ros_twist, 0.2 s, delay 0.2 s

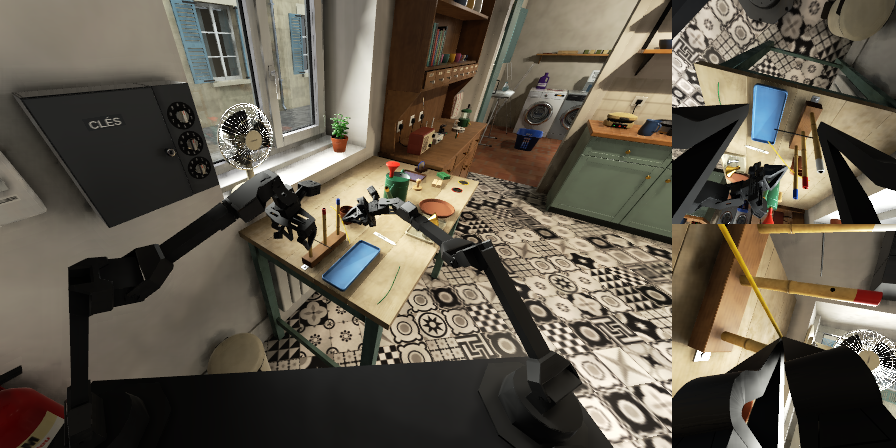R 646 -80 992, 22 90 -38, -29 43 85, 1. L 392 67 1097, 17 -20 -96, 68 74 -4, 66. Camera -120 -5 1522, 81 -4 -59, -5 -100 0

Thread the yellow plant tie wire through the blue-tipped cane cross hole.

right_twist: {linear: {x: 0.004, y: 0.001, z: 0.002}, angular: {x: -0.01, y: -0.01, z: 0.01}}
right_gripper: {position: 0.000}
left_twist: {linear: {x: 0.000, y: 0.000, z: 0.000}, angular: {x: 0.00, y: 0.00, z: 0.00}}
left_gripper: {position: 0.066}
